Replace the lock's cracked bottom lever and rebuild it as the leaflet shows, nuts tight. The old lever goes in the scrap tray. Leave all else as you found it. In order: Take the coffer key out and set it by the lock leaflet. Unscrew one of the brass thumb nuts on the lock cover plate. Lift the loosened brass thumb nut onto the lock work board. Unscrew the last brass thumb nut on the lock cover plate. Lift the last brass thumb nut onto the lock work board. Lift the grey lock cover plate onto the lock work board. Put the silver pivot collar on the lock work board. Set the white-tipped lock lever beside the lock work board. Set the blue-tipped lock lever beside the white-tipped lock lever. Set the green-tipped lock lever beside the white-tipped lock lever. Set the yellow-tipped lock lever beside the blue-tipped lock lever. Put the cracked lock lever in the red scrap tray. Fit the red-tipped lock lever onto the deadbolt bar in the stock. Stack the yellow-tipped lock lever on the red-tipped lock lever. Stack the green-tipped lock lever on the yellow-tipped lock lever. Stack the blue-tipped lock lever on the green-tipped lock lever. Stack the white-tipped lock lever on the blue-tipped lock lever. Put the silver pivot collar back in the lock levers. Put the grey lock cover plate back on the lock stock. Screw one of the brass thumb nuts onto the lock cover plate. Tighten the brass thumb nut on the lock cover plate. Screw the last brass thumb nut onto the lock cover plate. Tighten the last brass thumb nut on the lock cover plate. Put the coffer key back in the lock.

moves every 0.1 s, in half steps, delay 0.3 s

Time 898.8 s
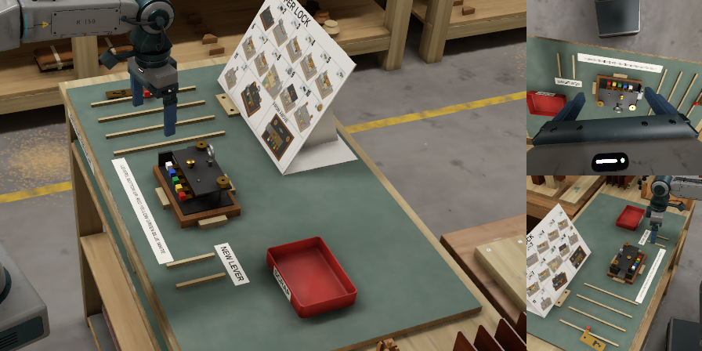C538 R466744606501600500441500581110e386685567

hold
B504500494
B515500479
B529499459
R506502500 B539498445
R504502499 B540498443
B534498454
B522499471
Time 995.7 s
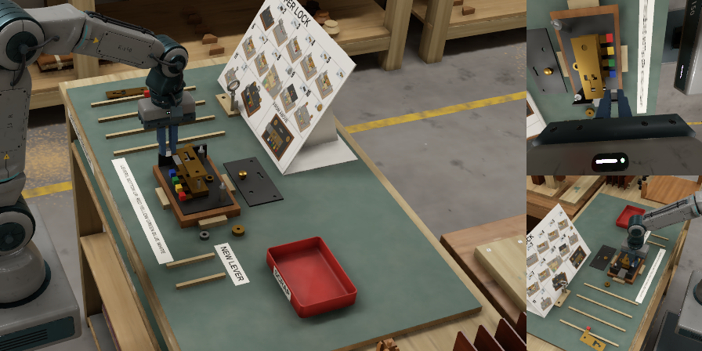C538 R470781631501600500408501461011e408686579

R443498598
R443500598
R441502596
R442510593
R446528589
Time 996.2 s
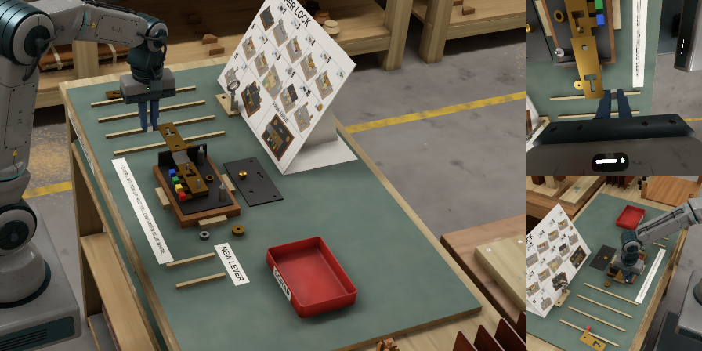C538 R457780653501600500408501461011e411687585

R457552574e518522562
R471574551
R483574526
R494558508
R499532501
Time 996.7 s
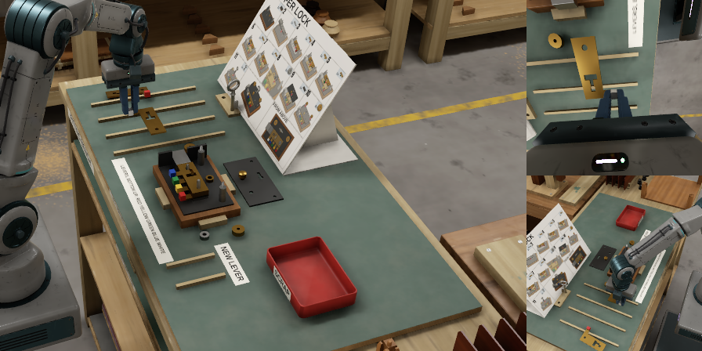C538 R444788675501600500408501461011e416692598

R500512500
hold
hold
R501502499
R500504500500502500515
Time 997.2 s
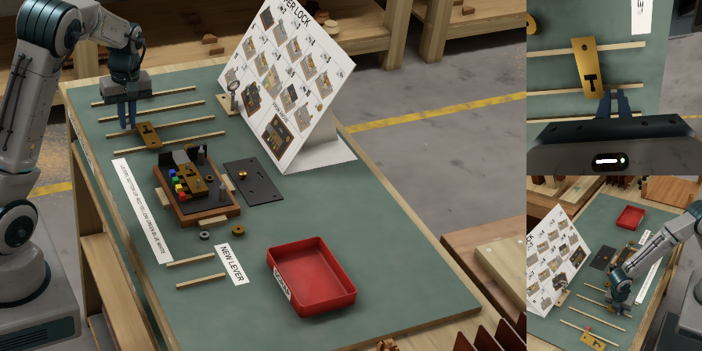C538 R443799678501600500408501461011e419695605

R500504500
R500500500500500500500
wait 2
R499488499
R500470497
R505444490
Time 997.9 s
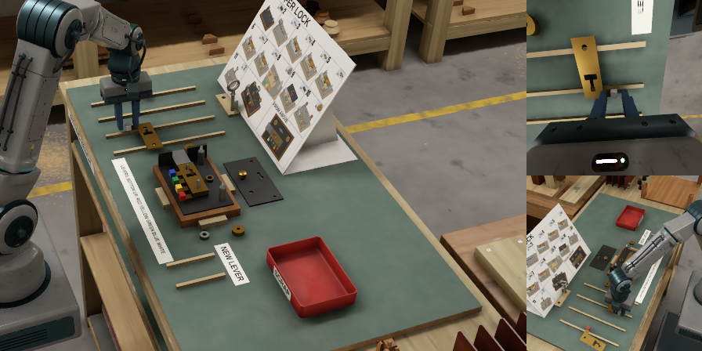C538 R443799678501600500408501461026e419695605

R514428479
R526430457
R537446434
R547468417
R551486411
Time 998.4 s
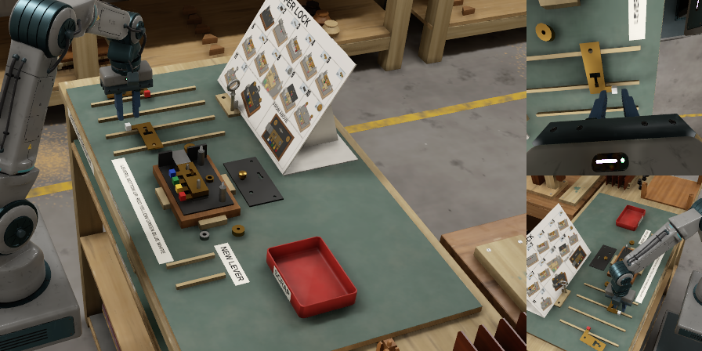C538 R444789676501600500408501461026e417693600

R554498408
R556500407
R556500407
R556500407
R553500409
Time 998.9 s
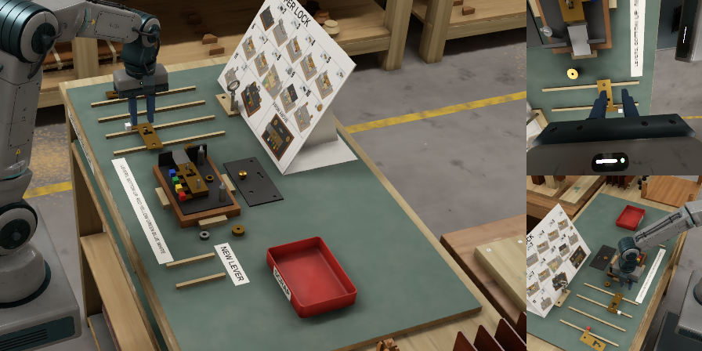C538 R456782653501600501408501461026e410687585

R550502415
R540506428
R532512446
R520520468
R511526485
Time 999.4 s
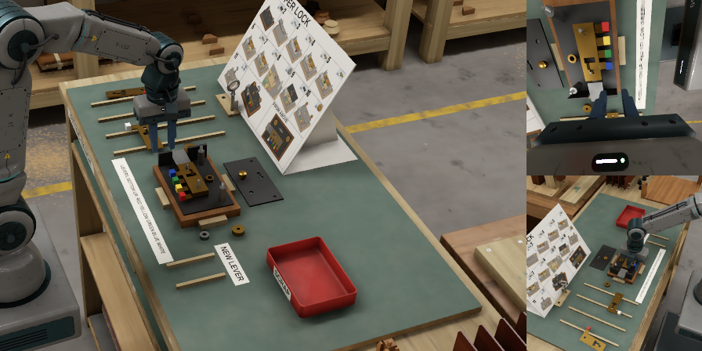C538 R469782632501600501408501461026e408686579

R503518494
hold
hold
R500500500
R500502500
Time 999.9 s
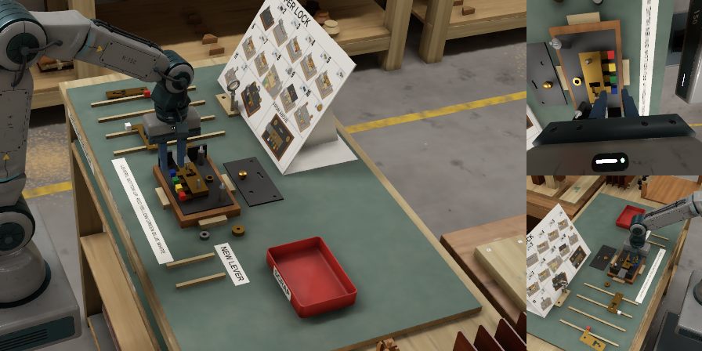C538 R473786623501600500408501461026e409686578

R500512500
R499520499
R500520500
R500514500
hold
hold
